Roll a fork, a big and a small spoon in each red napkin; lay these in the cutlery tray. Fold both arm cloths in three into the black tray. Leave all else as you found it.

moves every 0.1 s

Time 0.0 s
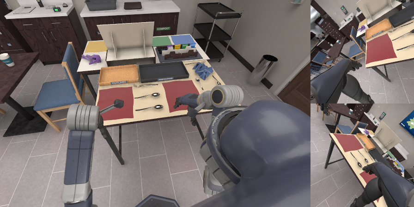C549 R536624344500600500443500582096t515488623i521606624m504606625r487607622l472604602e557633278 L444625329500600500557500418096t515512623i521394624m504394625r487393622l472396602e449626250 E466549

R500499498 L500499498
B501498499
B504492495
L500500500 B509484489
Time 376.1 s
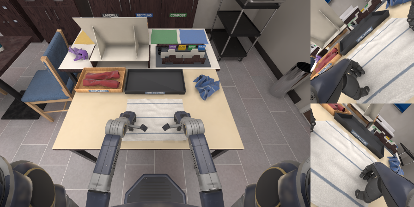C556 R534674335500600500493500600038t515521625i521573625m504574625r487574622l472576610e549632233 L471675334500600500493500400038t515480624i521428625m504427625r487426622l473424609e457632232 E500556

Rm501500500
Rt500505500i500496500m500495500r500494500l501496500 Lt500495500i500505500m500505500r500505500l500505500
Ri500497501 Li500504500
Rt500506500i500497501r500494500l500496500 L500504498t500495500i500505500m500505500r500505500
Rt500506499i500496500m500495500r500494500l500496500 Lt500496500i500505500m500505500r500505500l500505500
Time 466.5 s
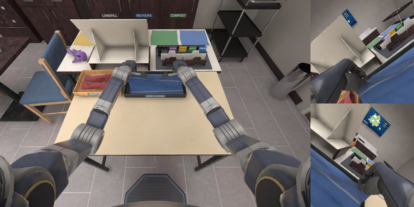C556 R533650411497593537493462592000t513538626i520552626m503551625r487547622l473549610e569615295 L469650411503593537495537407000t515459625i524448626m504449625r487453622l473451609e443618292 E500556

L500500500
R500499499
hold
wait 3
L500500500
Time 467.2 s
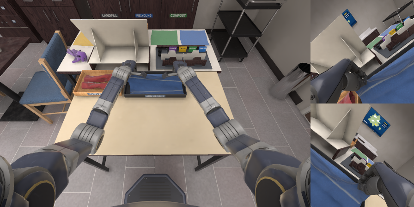C556 R533650411497593538493462592000t513538626i520552626m503551625r487547622l473549610e569615295 L469650412503593537495538407000t515459625i524448626m504449625r487453622l473451609e443618293 E500556

R500500500 L500500502500501501500
R500501501 L500500505
R500501501 L500501506
R500501500 L500502504
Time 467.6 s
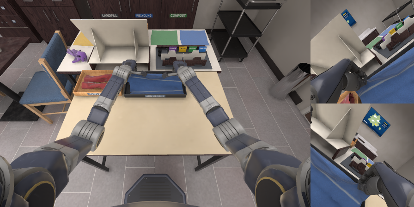C556 R533651412497593538493462592000t513538626i520552626m503551625r487547622l473549610e568615296 L469651414502593537494537407000t515459625i524448626m504449625r487453622l473451609e443616295 E500556

R500502498 L500503501
R500502495 L499503495
R500502492500501500500 L499505489
R500502491 L499506486
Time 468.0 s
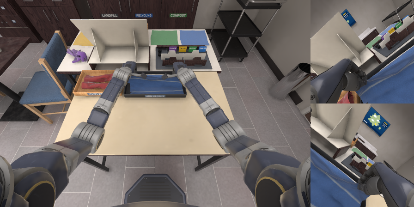C556 R533652410497593538493462592000t513538626i520552626m503551625r487547622l473549610e568616294 L469654412502593537494537407000t515459625i524448626m504449625r487453622l473451609e443617293 E500556

R500503491 L500506486
R500504490 L500507487
R500506490 L500508489
R500508489 L500509491
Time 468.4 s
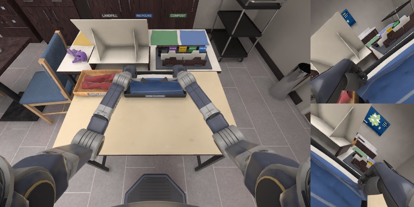C556 R533655406497593538494462592000t513538626i520552626m503551625r487547622l473549610e568618291 L469657407502593537494537408000t515459625i524448626m504449625r487453622l473451609e443621289 E500556

R500508489 L500509491
R500507487499500500500 L500508489
R500507487 L500506487
R500507486 L500505486499500500500
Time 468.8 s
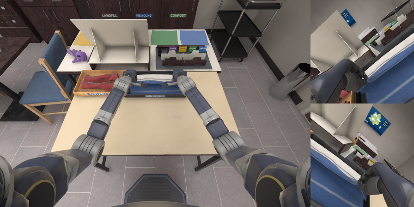C556 R533658401497593537494463593000t513538626i520552626m503551625r487547622l473549610e569621287 L469661403502593537494537407000t515459625i524448626m504449625r487453622l473451609e443623284 E500556

R500507486499500500500 L499505485
R500506486 L500505485499500500500
R500506486 L500505486
R500505487499500500500 L500503486499500500500
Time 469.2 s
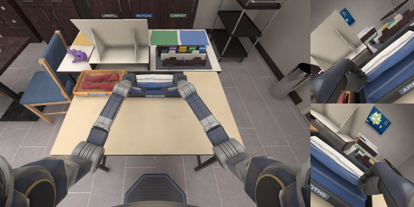C556 R533661395497593536494464593000t514538626i520552626m503551625r487547622l473549610e568624281 L469663397502593536494536407000t515459625i524448626m504449625r487453622l473451609e443626279 E500556

R500505487 L500502486
R500505488499500500500 L500502487499500500500
R500505489 L500502488
R500503492 L500501491
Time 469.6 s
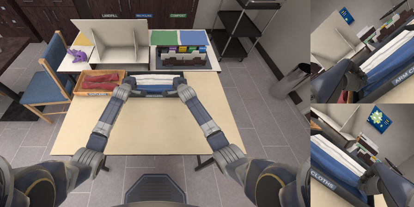C556 R533664391497594534494465594000t513538626i520552626m503551625r487547622l473549610e568627277 L469664392502594535494535406000t515459625i524448626m504449625r487453622l473451609e444628274 E500556

R500501494 L500501494
R500500497e504499502
Re504498503
hold
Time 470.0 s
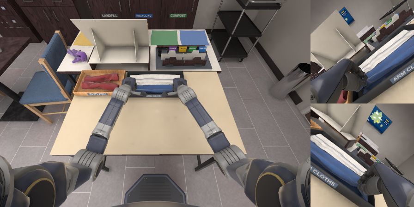C556 R533664390497594534494465594000t514538626i520552626m503551625r487547622l473549610e569627276 L469664391502594535494535406000t515459625i524448626m504449625r487453622l473451609e444629273 E500556

hold
hold
R500499499499499500500 L500499499499500500500
L500498499
R500498500499500500500t503516494i500491497m501497499r500502500l499503500 Lt501486494i497509496m500502498r500497500l499497500
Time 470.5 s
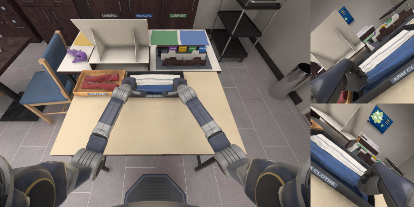C556 R533664390497594534493466594000t513538626i520552626m503551625r487547622l473549610e569627277 L469664391502594534494534406000t515459625i524448626m504449625r487453622l473451609e444629274 E500556

Rt502508497i501497498m501500499r500505500l499506500 L500499499499500501500t501494497i498503498m500500499r500494500l499495500
R500498499499500499500t501496499i501508500m501508500r500514501l500513500 L500498499498500501500t500506499i499490500m500492500r500488500l500490500
R500498499498500499500t501502499i501504500m500503500r500506500l500505500 L500498499498500500500t501503500i498497499m500496501r500493500l501494500
R500498500498500500500t501493499i500515500m500510501r501509500l500507500 L500498499498500500500t501511500i498490499m500490501r501491500l500492500
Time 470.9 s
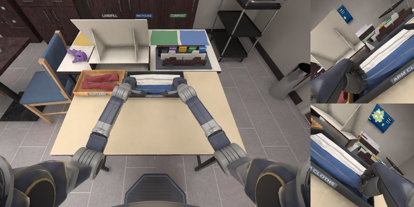C556 R533664390498595532493468595003t515537625i521555626m504556625r487557622l472559610e570626278 L469664391502595532494532405004t515462624i522443626m504443625r487444622l472443609e443628275 E500556

R500498500498500500500t501497499i500505499m500503500r500502500l500503500 L500498499498500500500t500506500i499497499m500496500r500495500l500494500
Rt500492500i500507499m500508500r500508500l500507500 Lt500508500i500493500m500493500r500492500l500492500
R500498499498499500500t500496501i500501500m500503500r500504500 L501498499498500500500i500497501r500495500l500494500
R500497499t500493500i500506500m500507500r500507500l500508500 L500497499t500506500i500494500m500494500r500494500l500493500
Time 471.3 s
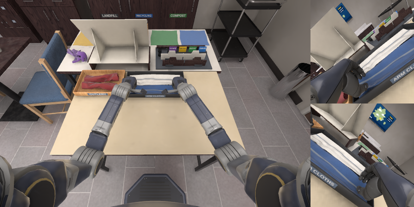C556 R533663390498596529492471595018t515531624i521563625m504564625r487564622l472565610e570625279 L469663391502596529494529404019t515470624i521436625m504436625r487435622l472434609e443628276 E500556

R501496499498500500500t500496500i500503500m500503500r500504500l501505500 L500496498498500500500l500496500
R500495497497500500500t500494500i500505500m500505500r500505500l501506500 L500495497497500500500t500505500i500495500m500496500r500495500l500495500
R500492496497500499500t500497500 L500492496497500500500m500497500
R500490494497500499500t500495500i500505500m500505500r500504500l500504500 L500490494497500500500t500504500i500496500m500496500r500496500l500496500
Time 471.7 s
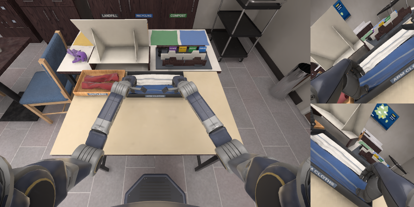C556 R533662390498597526492474596028t515525624i521568625m504568625r487569622l473571610e571624281 L469662390502597526494526404029t515475624i521431625m504431625r487430622l472429609e443627277 E500556

R501488493497500500500t500497500m500503500 L499488492497500500500t500504500i500496500m500496500r500496500l500496500
R503485491497500500500t500496500i500504500m500504500r500504500l500504500 L497485490497500500500m500496500
R506483489497499500500t500496500i500503500m500503500r500503500 L495484488497501501500t500504500i500496500m500496500r500496500l500496500
R510481486497499500500t500496500i500504500m500504500r500504500l500504500 L492481486497501501500
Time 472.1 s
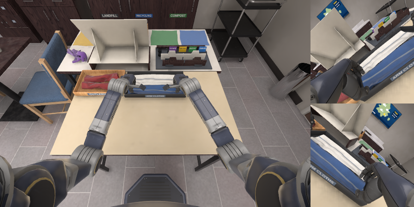C556 R534656387499598521491479597037t515521624i521573625m504573625r487573622l473575610e572624280 L469656386501598521493521403038t515479624i521427625m504426625r487426622l472424609e442627276 E500556

R513479483497498500500t500496500m500503500r500503500 L489479483497501500500t500504500i500496500m500497500r500497500l500496500
R516479481498498500500t500496500i500503500m500503500r500504500l500504499 L487478480498502500500t500503500m500497500r500497500
R518480480498497499500i500503500m500503500r500503500 L484479479498503500500t500504500i500497500m500496500r500496500l500497500
R520483478499497499500t500496500i500504500m500504500r500504500l500504500 L482482478499503500500t500504500i500497500l500497500
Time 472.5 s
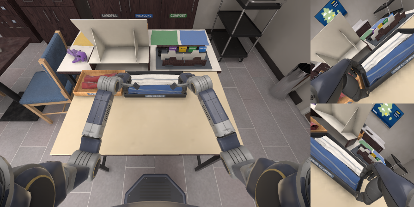C556 R540648379498598518489482598046t515516624i521577625m504577625r487578622l473580609e574626275 L464648379501598518491518402046t515483624i521423625m504422625r487422622l472420609e441629272 E500556

R522485477499497500500l500503500 L480485477499504500500t500504500i500496500m500497500r500497500l500497500
R522487477499496500500t500496500i500504500m500503500r500503500l500503500 L480487477499504500500t500503500m500497500r500497500l500497500
R521489479500496500500m500503500r500503500l500503500 L482489479500503500500t500503500i500497500r500497500l500497500
R516492484 L487492484500502500500
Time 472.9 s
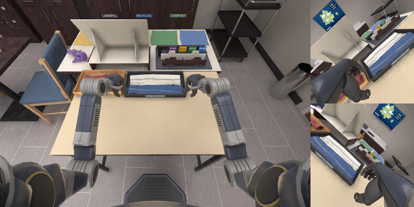C556 R550641369497598517483483597055t514512624i521582625m504582625r487582622l472585609e575628267 L454641369502598517485517403055t514488624i521418625m504418625r487417622l472415609e440631266 E500556

R509495490500499500500 L491495489500502500500
R504497495 L495498495
hold
hold
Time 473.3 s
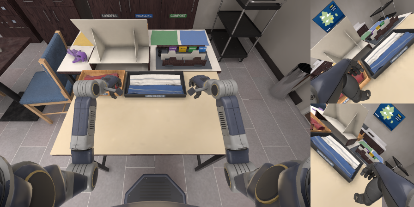C556 R553640367497598517482483597056t514511624i521582625m504583625r487583622l472586609e575629265 L452640366503598517483517403057t514489624i521417625m504418625r487417622l472414609e440631265 E500556

L500499499
Rt501498500i500501500m500501500r500501500l500501500 Lt501501500i500499500m500498500r500499500l500499500
R501498497 L499498497
R502498495t500496500i500504500m500503500r500503500l500503500 L498497494t500503500i500497500m500496500r500497500l500497500
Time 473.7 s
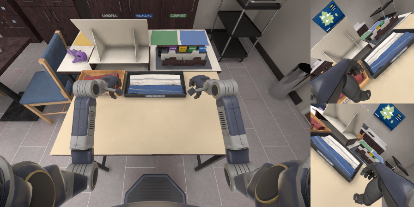C556 R553639366497599517482483597059t515510624i521583625m504584625r487584622l472587609e575629265 L452639365503599517483517403059t515490624i521416625m504416625r487416622l472413609e440631264 E500556

R504496491501500500500t500497500m500503500r500503500 L496496491501500500500t500503500i500497500r500497500
R505494488502500501500t500497500i500503500m500504500r500504500l500502500 L495495488502500500500t500503500i500497500m500497500r500497500l500498500
R506494486503500501500t500496500i500504500m500504500r500504500l500503499 L494494485503500499500t500505500i500496500m500496500r500496500l500497499
R507494485r500504500 L493493485503500499500t500503500l500498499
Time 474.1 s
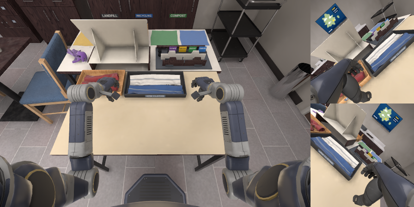C556 R556637361496598520482480596068t515505624i521588625m504589625r487589622l472590609e573631260 L449637360503598520483521404068t515495624i521412625m503411625r487411622l472410609e442632260 E500556

R507493484502500500500t500494500i500505500m500505500r500505500l500504498 L493493485t500506500i500494500m501495500r500494500l500495498
R506493485503500500500t500496500 L494494485502500500500t500503500i500497500m501497500r500497500l500497499
R506494485503500501500t500494500i500506500m500506500r500506500l500507497 L493494485503500500500t500506500i500494500m500494500r500494500l500495498
R507494485502500501500i500504500r500504500 L493494484t500503500i500497500m500497500r500497500
